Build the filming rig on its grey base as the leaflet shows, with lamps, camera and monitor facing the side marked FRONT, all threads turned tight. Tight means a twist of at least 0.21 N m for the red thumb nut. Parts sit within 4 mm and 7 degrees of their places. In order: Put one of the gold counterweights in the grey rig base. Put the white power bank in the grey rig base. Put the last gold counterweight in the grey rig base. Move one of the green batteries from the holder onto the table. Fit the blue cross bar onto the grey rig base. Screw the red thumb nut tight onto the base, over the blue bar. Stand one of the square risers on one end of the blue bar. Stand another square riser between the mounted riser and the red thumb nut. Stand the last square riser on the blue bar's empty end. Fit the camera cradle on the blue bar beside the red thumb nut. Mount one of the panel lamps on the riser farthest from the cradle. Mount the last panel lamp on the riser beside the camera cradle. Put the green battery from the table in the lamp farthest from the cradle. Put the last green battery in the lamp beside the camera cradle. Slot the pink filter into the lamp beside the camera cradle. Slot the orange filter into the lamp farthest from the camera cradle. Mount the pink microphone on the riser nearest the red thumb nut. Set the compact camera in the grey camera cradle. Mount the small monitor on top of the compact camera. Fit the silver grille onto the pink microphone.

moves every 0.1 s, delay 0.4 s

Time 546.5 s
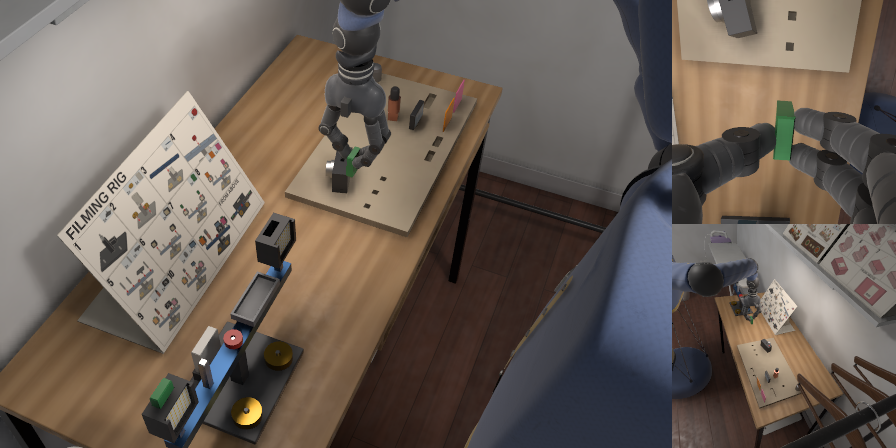C547 R506726507500600500592500460008t500484676i515515677m485514678e598604546

R470479460e465488482
R470480459e465489480
R470482458e464491479
R471491459e464496480
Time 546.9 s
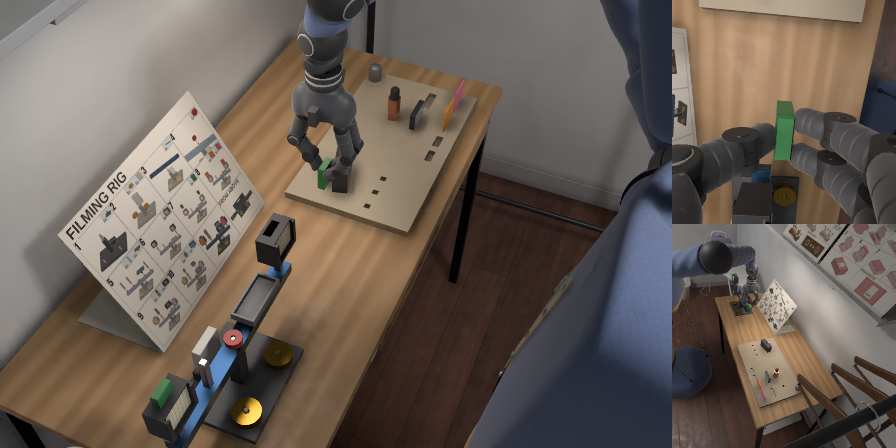C547 R493716489500600500592500461008t500484676i515515677m485514678e581595537

R474500463e466502483
R484509476e477508492
R494512490e489510500
R500508497
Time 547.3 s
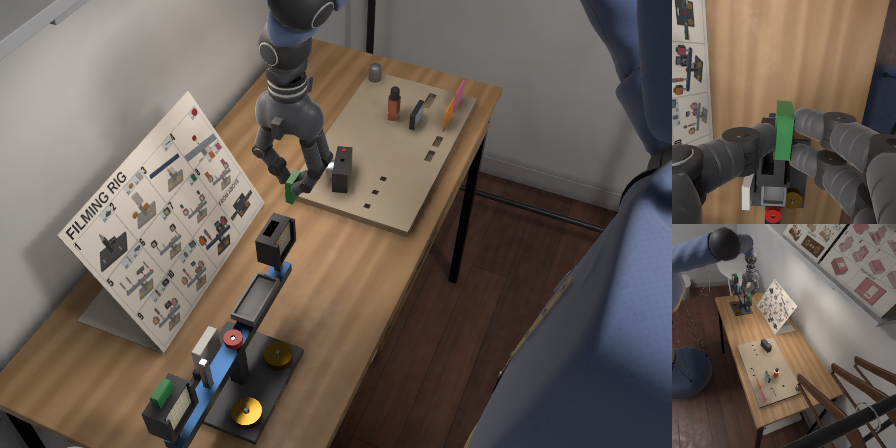C547 R478709469500600501592500461008t500484676i515515677m485514678e564590527

hold
hold
hold
hold
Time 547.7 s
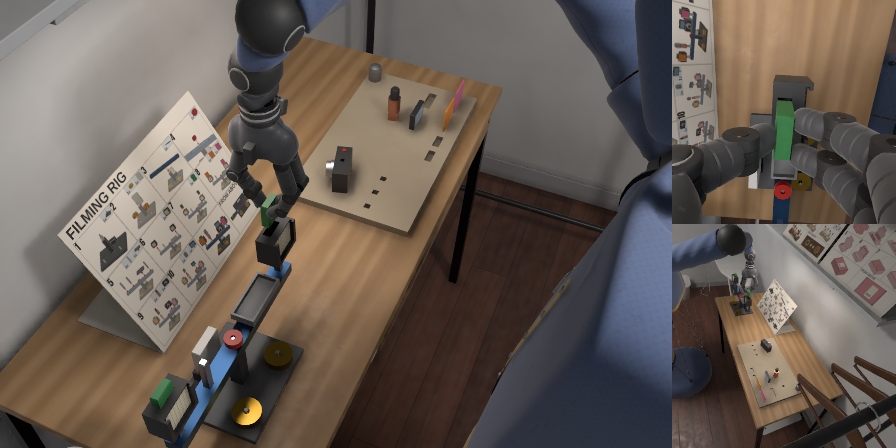C547 R473713463500600500592500461008t500484676i515515677m485514678e557593524

R499501498500500499500
R499503497
R499504496500500499500
R500504497
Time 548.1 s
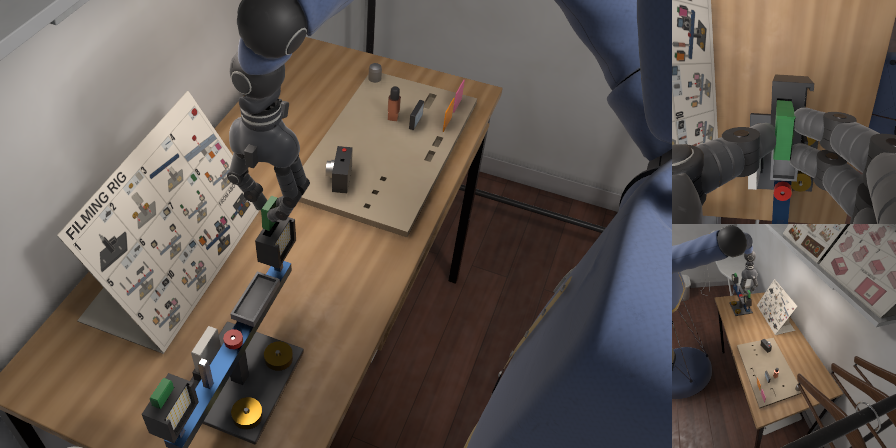C547 R473713463500600500592500461008t500484676i515515677m485514678e557593524

R500504498
R500504499
R500504499
R500503498
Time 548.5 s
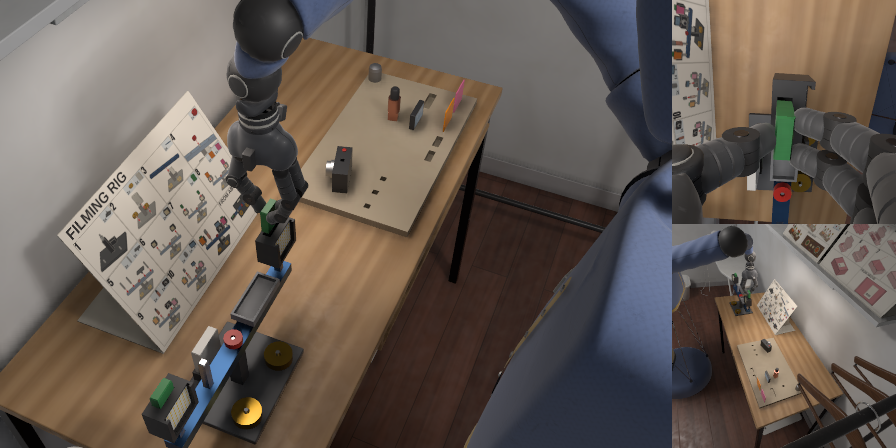C547 R473715462501600500592499461008t500484676i515515677m485514678e555594524

R501503498
R501504498
R501504499
R500504499
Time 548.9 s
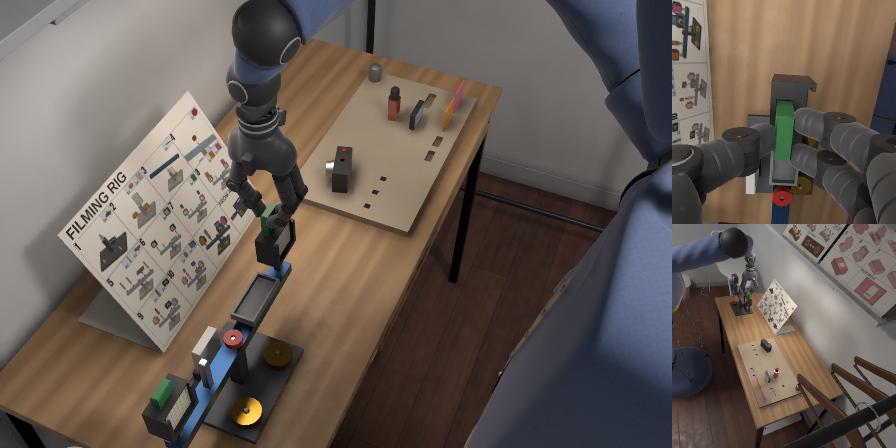C547 R473718463501600500592499461008t500484676i515515677m485514678e554596524

R500504499
R500504498
R501504498
R501504498
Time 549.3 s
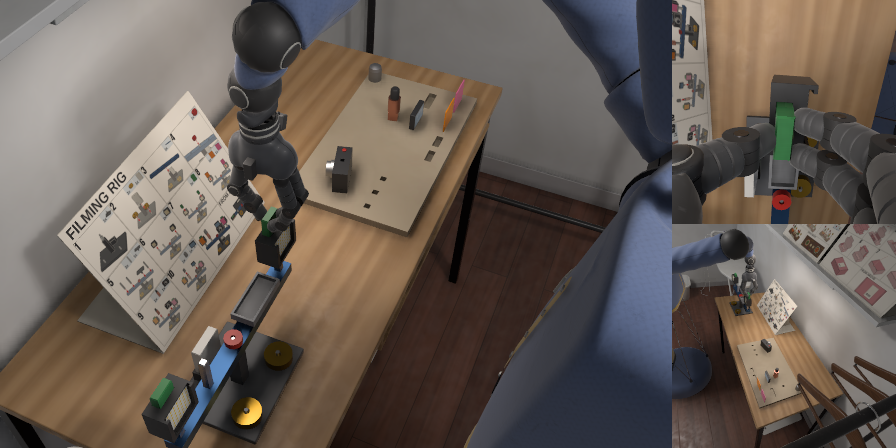C547 R473719463501600500592499461008t500484676i515515677m485514678e554597524

R500504499
R500504499
R500502498
R500499498
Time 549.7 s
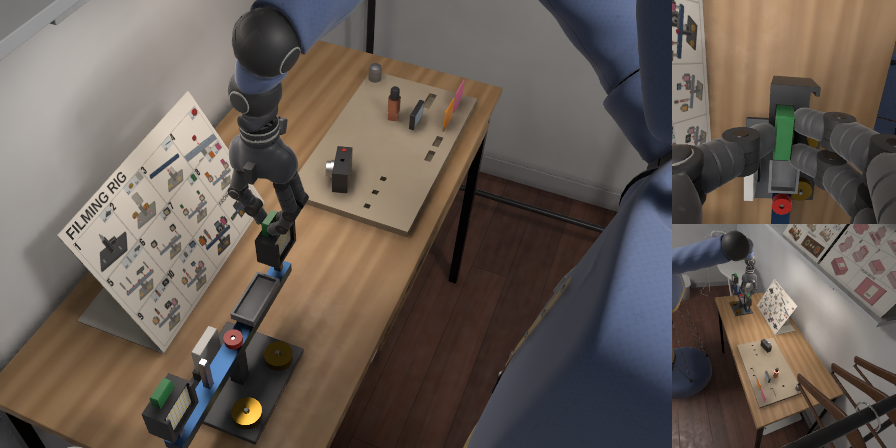C547 R473722463501600500592499461008t500484676i515515677m485514678e553599525

hold
hold
R501499499
hold
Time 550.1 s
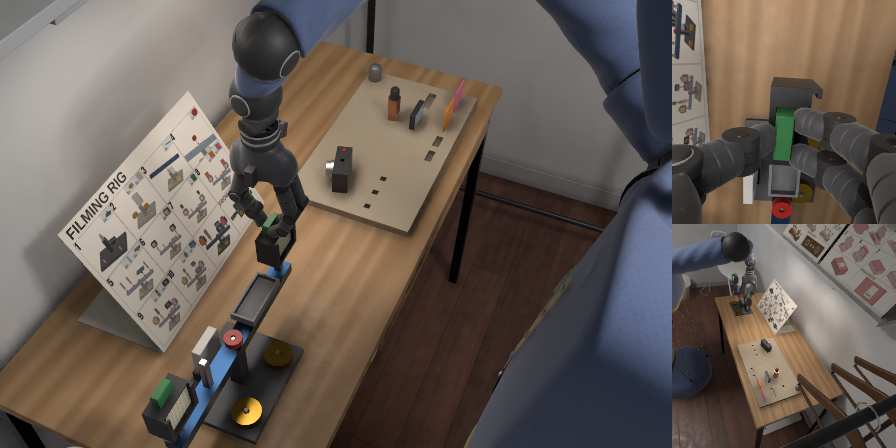C547 R473723463501600500592499461008t500484676i515515677m485514678e553599525

hold
R500499498t500512495i500490496m500489496
Rt500504499i500497499m500497499
Rt500499500i500501500m500501500
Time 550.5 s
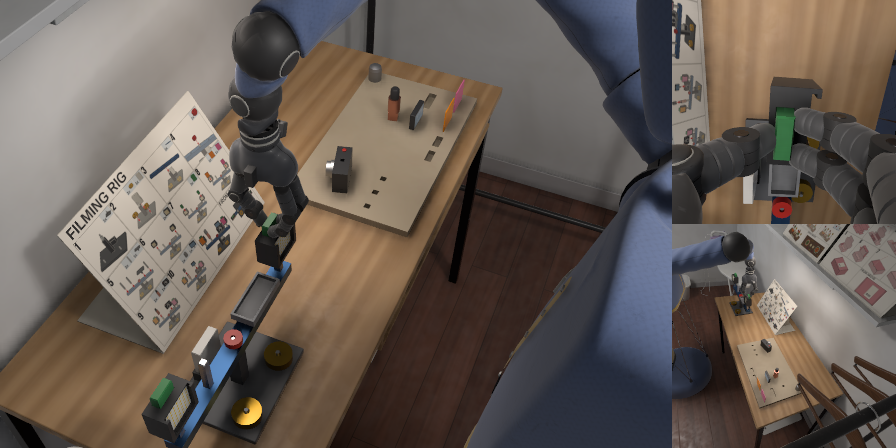C547 R473723463501600500592499461008t500484676i515515677m485514678e553599525

Rt500498500i500502500m500502500
Rt500497500i500503500m500503500
Rt500496500i500504500m500504500
hold
Rm500504500
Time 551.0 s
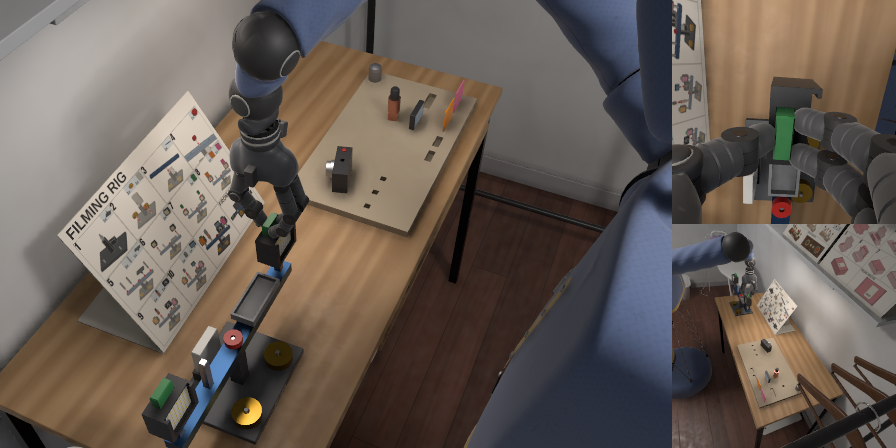C547 R473723463501600500592499461013t500481676i515517677m485516678e553599525

Rt500499500i500502500
Rt500499500
Rt500499500
Rt500499500
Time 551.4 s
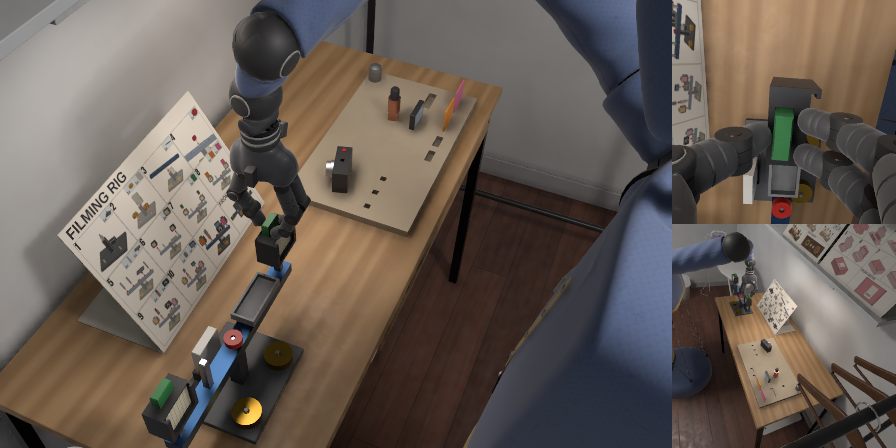C547 R473723463501600500592499461019t500478676i515520678m485520678e553599525

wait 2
R500492498
R502484500t500503500i500497500m500497500
R510480512t500504499i500498500m500497499
R518482525t500503500m500497500
R525491535t500505498i500497499m500496499e539499521
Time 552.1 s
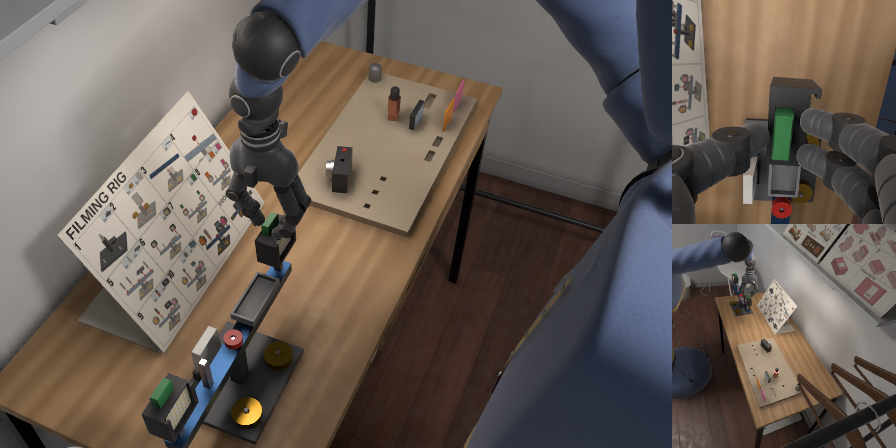C547 R473723463501600500592499461022t500477676i515522678m485522678e553599525

R528502541t500510496i500492497m500492497e541504523
R529509542500500500500t500501500i500499500m500499500e541509523
R529510541t500504499i500497499m500497499e541511522
R529510541t500494503i500503502m500504502e541512520
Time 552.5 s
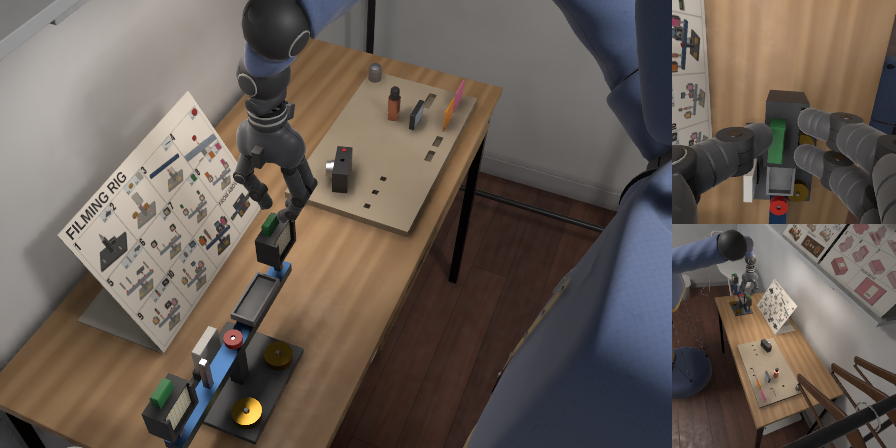C547 R478715471501600500592499461016t500480676i515520678m485519678e566596530

R530510541e541512518
R530510541e541513517
R530510542501501500500e541513515
R529510542e541514513
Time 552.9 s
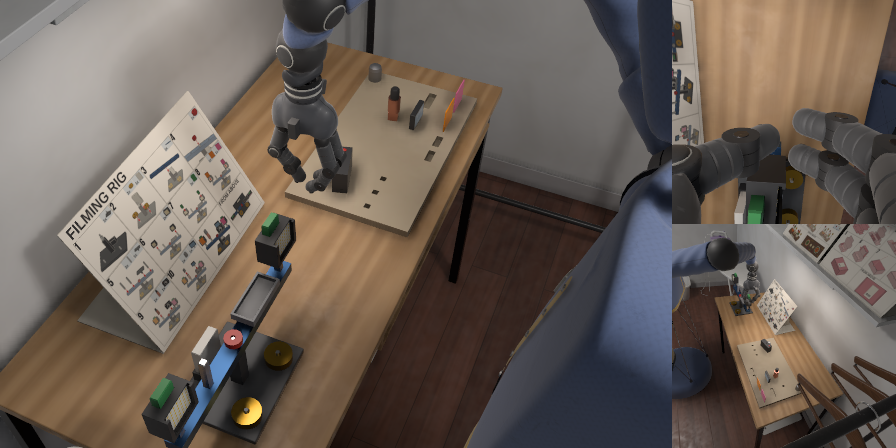C547 R491720490500600499592500461007t500485674i515516676m485515676e584600540

R529510542e540514511
R529510542e539514510
R530510541e538515509
R530511541e537515507
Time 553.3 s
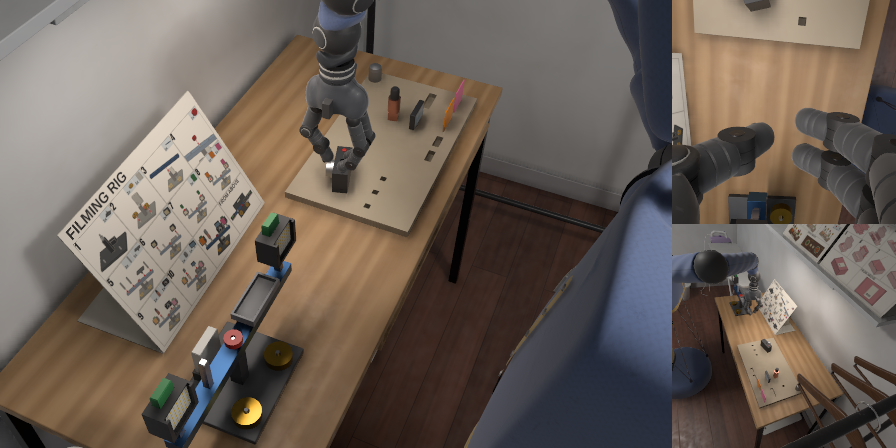C547 R505725509500600499592500461014t500481677i515518678m485518678e603605547

R529510542501501500500e536515505
R529510542e535515504
R528510541e533513503
R529510541
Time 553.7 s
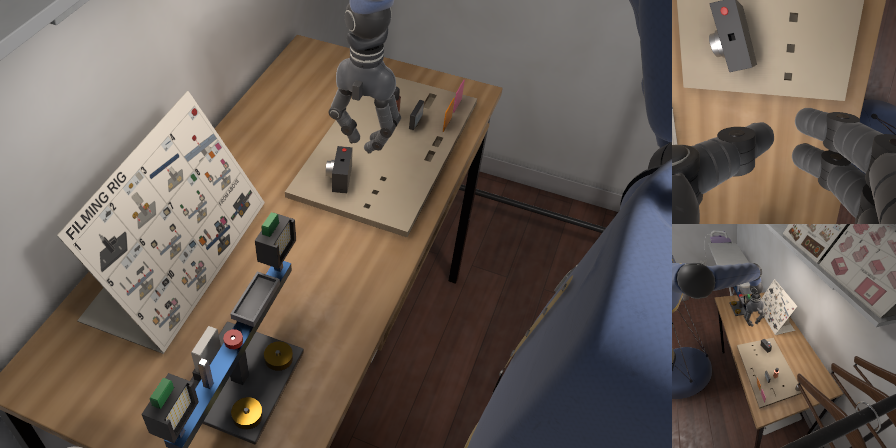C547 R519731531500600499592500461015t500481677i515518678m485518678e621611550

R529509542
R529510542
R529510542m500501500e525512500
R530510542501501500500e523510499
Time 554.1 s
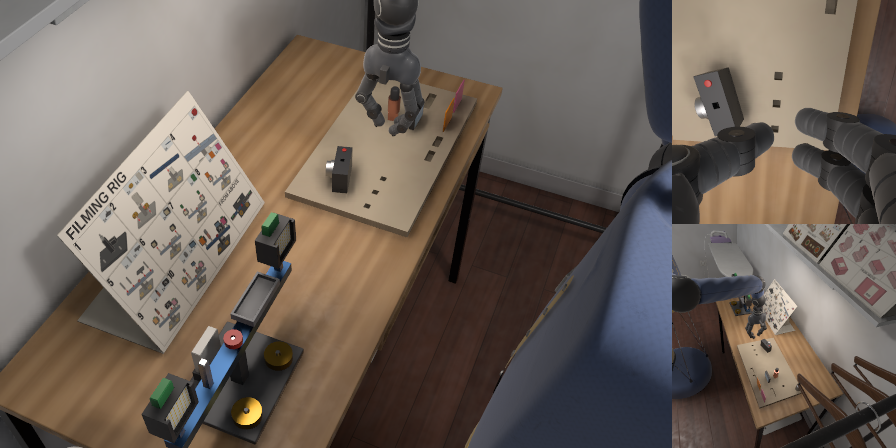C547 R533736550500600499592500460015t500481677i515518678m485518678e636617551

R529509541e520511499
R529510541e519512499
R529510542e516511499
R530510542
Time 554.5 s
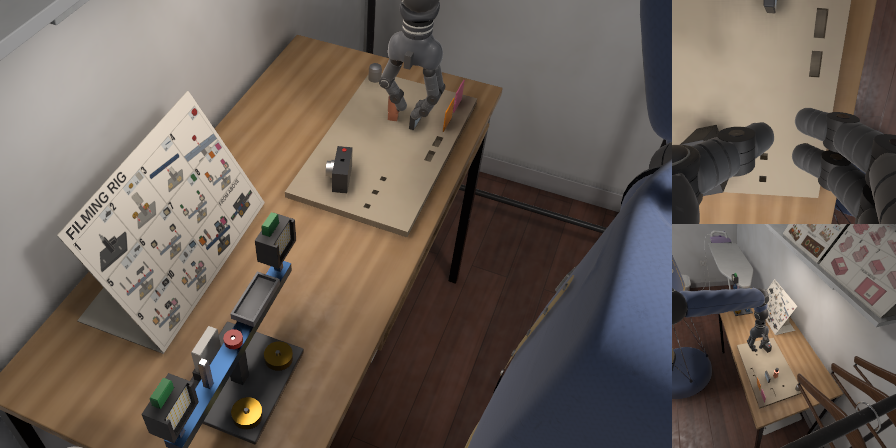C547 R546741570500600499591500459015t500481677i515518678m485518678e648622551

R529510542e512518501
R529510542e510521502
R529510542
R527512540
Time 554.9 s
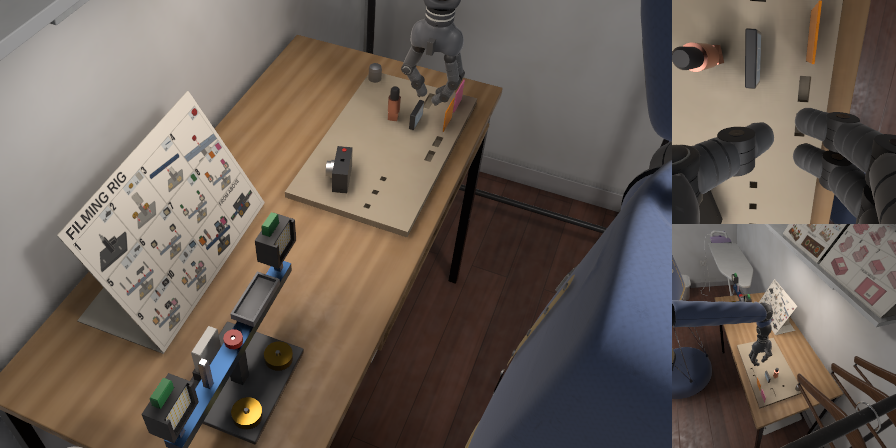C547 R557746587500600499591500459015t500480677i515518678m485519678e656627551

R524512535
R517510525e498516503
R510508513
R504505504
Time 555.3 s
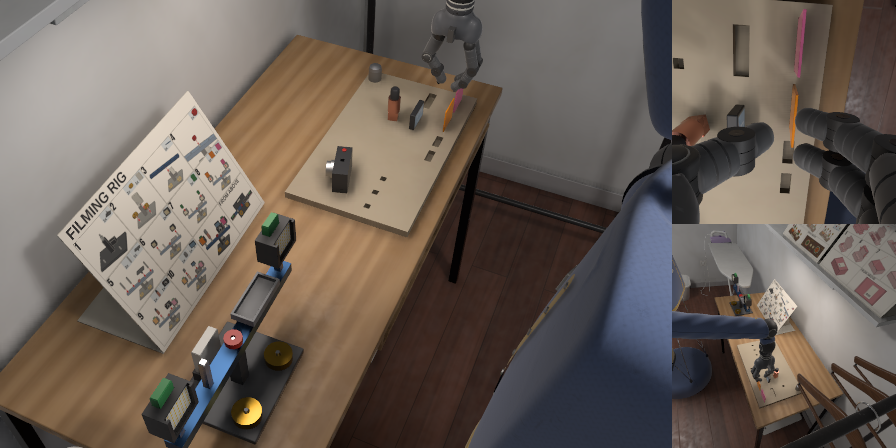C547 R570751606500600499591500459015t500480677i515518678m485519678e659634551

hold
R499498498
hold
hold
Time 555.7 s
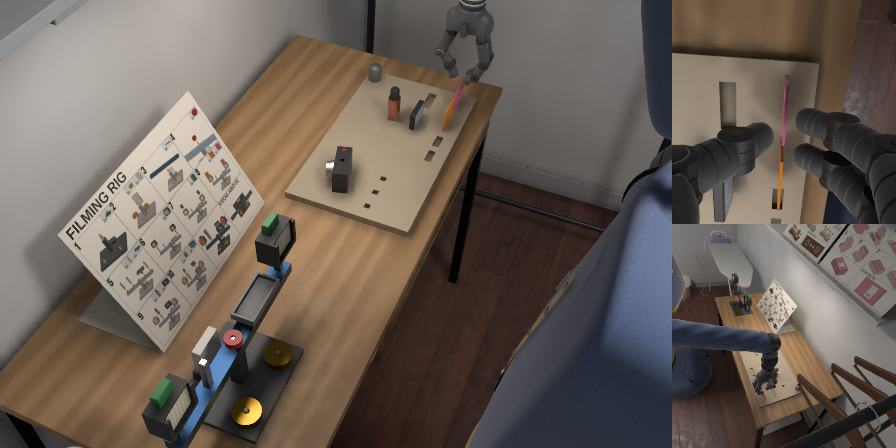C547 R577756616500600500591500459015t500480677i515518678m485519678e660638552

R500502499500501500500
R501506499
R501513499
R501517499
